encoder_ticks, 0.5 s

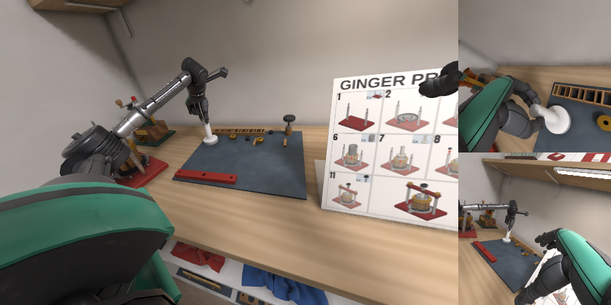R joints 92 62 -48 133 110 -43 20, 375 1 272, -4 64 -77, 49 68 54, 96, tips 15 -12 123, 21 106 124, 4 106 125, -13 107 122, -28 104 102. L joints 85 83 -53 89 51 -97 68, 502 604 121, 0 0 -100, -32 -95 0, 21, tips 15 -30 124, 23 -66 125, 6 -66 125, -10 -40 65, -22 -39 59. Torso joints 159. Base. Head 46 26. Camera 170 66 365, 51 64 -57, 70 -70 -17
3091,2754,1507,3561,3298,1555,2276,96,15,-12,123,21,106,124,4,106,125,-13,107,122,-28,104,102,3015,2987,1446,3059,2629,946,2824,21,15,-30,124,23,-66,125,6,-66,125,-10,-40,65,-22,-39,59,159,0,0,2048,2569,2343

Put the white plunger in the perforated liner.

3091,2755,1507,3562,3298,1555,2276,96,15,-12,123,21,106,124,4,106,125,-13,107,122,-28,104,102,3029,2995,1461,3062,2632,924,2803,4,17,-47,118,22,-57,123,6,-57,122,-10,-40,59,-21,-40,54,159,0,0,2048,2567,2342
